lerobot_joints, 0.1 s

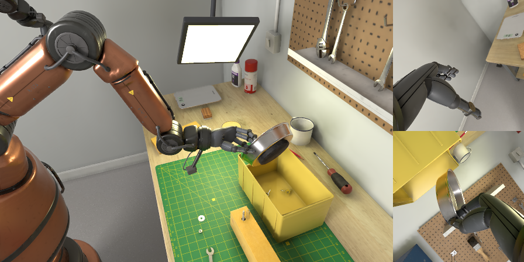R joints 66 33 -12 107 0 -58 -92, 162 -786 1137, -38 -92 -11, 92 -36 -16, 0, tips 13 31 104, 16 41 105, 4 43 106, -10 46 101. L joints -47 29 -4 97 -51 49 70, 460 -94 1307, 0 0 -100, -100 0 0, 81, tips 13 10 103, 18 -89 104, 3 -89 105, -11 -90 102. Torso joints 291. Camera -374 -773 1618, 77 19 -61, 17 -98 -9
{"right_j1.pos": 66.2, "right_j2.pos": 32.8, "right_j3.pos": -11.9, "right_j4.pos": 106.9, "right_j5.pos": 0.0, "right_j6.pos": -58.3, "right_j7.pos": -92.0, "right_grip.pos": 0, "right_thumb_x.pos": 13.3, "right_thumb_y.pos": 31.4, "right_thumb_z.pos": 104.2, "right_index_x.pos": 15.7, "right_index_y.pos": 40.6, "right_index_z.pos": 104.9, "right_middle_x.pos": 4.0, "right_middle_y.pos": 42.6, "right_middle_z.pos": 106.1, "right_ring_x.pos": -10.5, "right_ring_y.pos": 46.3, "right_ring_z.pos": 101.4, "left_j1.pos": -46.8, "left_j2.pos": 29.4, "left_j3.pos": -3.7, "left_j4.pos": 97.0, "left_j5.pos": -51.2, "left_j6.pos": 49.1, "left_j7.pos": 70.4, "left_grip.pos": 100, "left_thumb_x.pos": 12.6, "left_thumb_y.pos": 10.3, "left_thumb_z.pos": 103.3, "left_index_x.pos": 17.8, "left_index_y.pos": -89.0, "left_index_z.pos": 104.3, "left_middle_x.pos": 3.4, "left_middle_y.pos": -89.5, "left_middle_z.pos": 105.3, "left_ring_x.pos": -10.6, "left_ring_y.pos": -90.1, "left_ring_z.pos": 102.1, "t1.pos": 291.1}

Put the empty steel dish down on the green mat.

{"right_j1.pos": 68.0, "right_j2.pos": 28.6, "right_j3.pos": -7.5, "right_j4.pos": 113.3, "right_j5.pos": -1.7, "right_j6.pos": -57.8, "right_j7.pos": -86.3, "right_grip.pos": 0, "right_thumb_x.pos": 19.3, "right_thumb_y.pos": 64.4, "right_thumb_z.pos": 85.2, "right_index_x.pos": 15.7, "right_index_y.pos": 26.6, "right_index_z.pos": 97.9, "right_middle_x.pos": 4.2, "right_middle_y.pos": 31.6, "right_middle_z.pos": 99.7, "right_ring_x.pos": -9.6, "right_ring_y.pos": 40.2, "right_ring_z.pos": 98.5, "left_j1.pos": -46.8, "left_j2.pos": 29.4, "left_j3.pos": -3.8, "left_j4.pos": 97.3, "left_j5.pos": -51.4, "left_j6.pos": 48.7, "left_j7.pos": 70.7, "left_grip.pos": 100, "left_thumb_x.pos": 12.6, "left_thumb_y.pos": 10.3, "left_thumb_z.pos": 103.3, "left_index_x.pos": 17.8, "left_index_y.pos": -89.0, "left_index_z.pos": 104.3, "left_middle_x.pos": 3.4, "left_middle_y.pos": -89.5, "left_middle_z.pos": 105.3, "left_ring_x.pos": -10.6, "left_ring_y.pos": -90.1, "left_ring_z.pos": 102.1, "t1.pos": 292.8}
